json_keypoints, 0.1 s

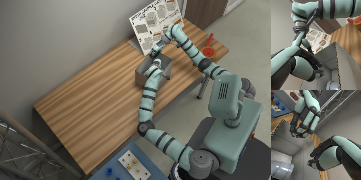R 643 -219 200, 12 28 -95, 40 87 30, 7, tips 13 30 104, 17 49 105, 4 50 105. L 580 -165 204, 13 -26 -96, -46 84 -29, 7, tips 13 -29 104, 18 -48 105, 3 -49 105. Base. Camera 162 575 1419, 31 -38 -87, -81 -58 -4
{"right": {"points": [628.3, -252.1, 314.9, 637.3, -230.8, 196.4, 648.2, -207.3, 204.5], "thumb": [12.7, 29.7, 104.4], "index": [17.4, 49.0, 105.3], "middle": [3.7, 49.8, 105.3]}, "left": {"points": [564.0, -133.1, 318.9, 573.5, -153.4, 200.3, 585.7, -175.8, 208.1], "thumb": [13.0, -29.4, 104.2], "index": [17.6, -48.0, 104.9], "middle": [3.4, -49.4, 105.1]}, "base": [0.0, 0.0, 0.000]}

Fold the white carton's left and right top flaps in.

{"right": {"points": [630.9, -243.4, 299.7, 641.1, -220.2, 182.0, 649.4, -202.9, 187.8], "thumb": [13.2, 36.8, 102.2], "index": [17.4, 44.6, 103.8], "middle": [3.7, 47.6, 104.2]}, "left": {"points": [559.3, -143.4, 304.7, 568.8, -164.2, 186.3, 579.4, -183.2, 192.7], "thumb": [13.1, -32.8, 103.1], "index": [17.6, -45.5, 104.1], "middle": [3.4, -48.3, 104.6]}, "base": [0.2, 0.0, 0.000]}
